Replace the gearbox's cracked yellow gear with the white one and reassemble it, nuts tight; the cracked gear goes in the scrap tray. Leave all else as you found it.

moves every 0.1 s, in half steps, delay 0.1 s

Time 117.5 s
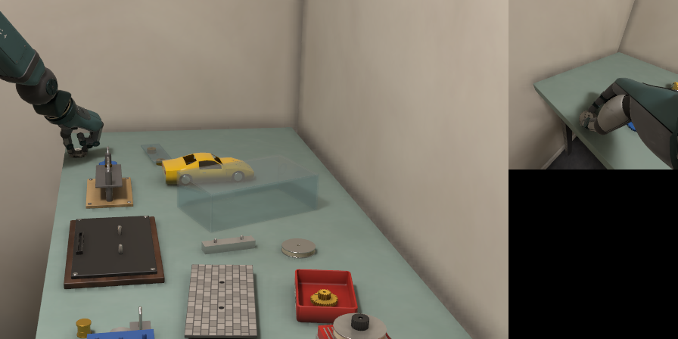C518 R408620639473586542586502551006t515532625i515562625m507543571e370520537

Rm500500497
R500498500
R500490500m500500497
R502480498t501507498i501494498m500500497
R510468486500502500500t500505499i500496499
R521458472500506500500m500501499
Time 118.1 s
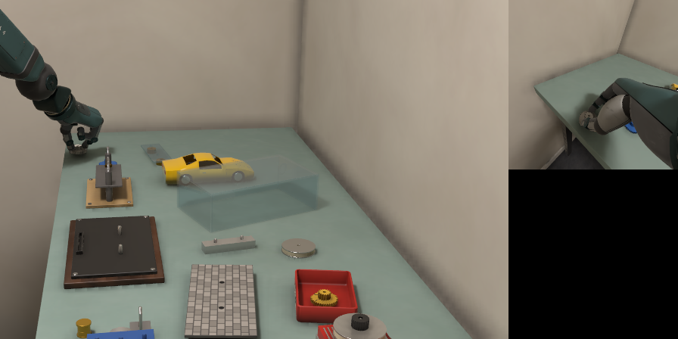C518 R408617638473586542586502551006t515532625i515563625m507544566e369519536

R538452449500510500500t500504499m500501501
R549452430500514500500m500500502
R552454418500516500500
R552458414500516500500
R549464410500518500500t501505499i501495499
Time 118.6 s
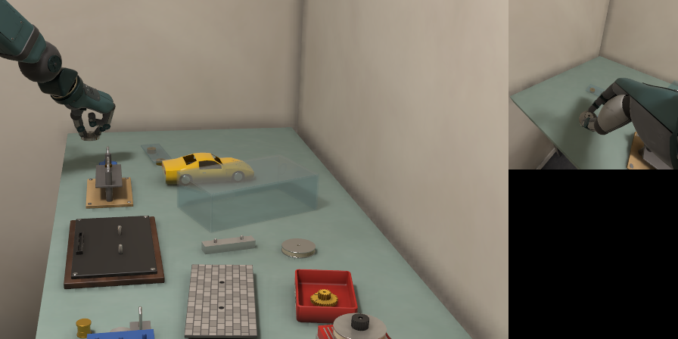C518 R419605622478586546591502540006t515532625i515563625m507544567e368511523

R546468406498518500500t501506498i501494498
R544470403498518500500t501507498i501493498m500501499
R539476402500518500500t501508498m500501498
R536486402500518500500i501492498m500500497
R529498410498516500500m500500497
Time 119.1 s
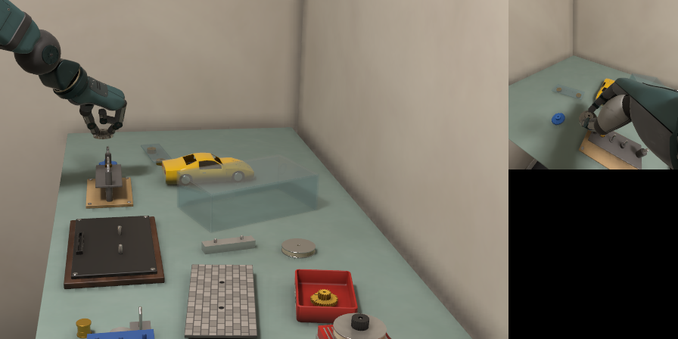C518 R430597597486586549597502524006t515532625i515563625m507544566e363505507

R520514431498512500500m500501498
R515524457500508500500
R508526478t500507498i501494498
R503518493t500505499i500496499m500500501
R502508498t500504499m500499502
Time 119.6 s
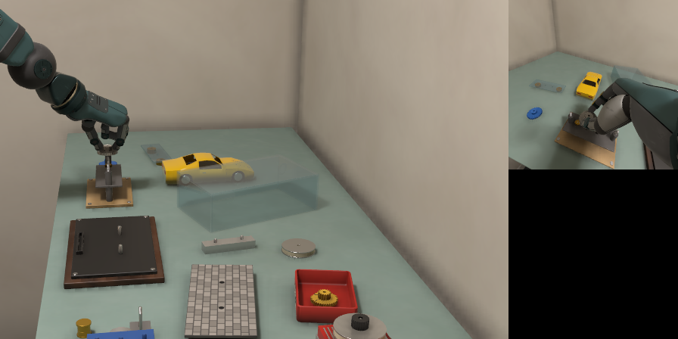C518 R434601584490586550599502516007t515532625i515563625m507545563e361503502

R502502500m499499503
R502500500500500500500m499499503
hold
R500500500
R500502500
R500504500
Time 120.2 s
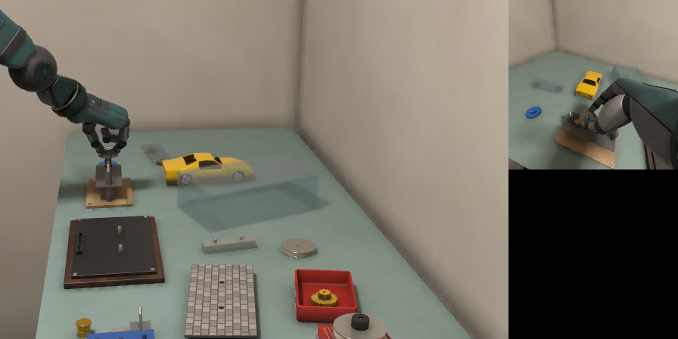C518 R434602584490586550599502516006t515533625i515563625m506544567e361504502

R500508500
R500510498
hold
R500502500
hold
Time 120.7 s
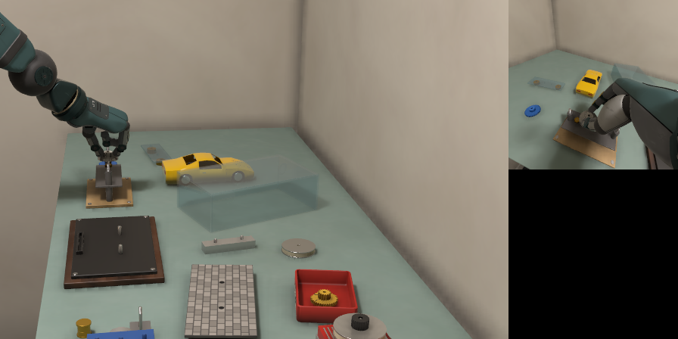C518 R434603584490586550599502516006t515532625i515563625m506544567e362504503

hold
R500510500
R500520500
R500526500
R500524500
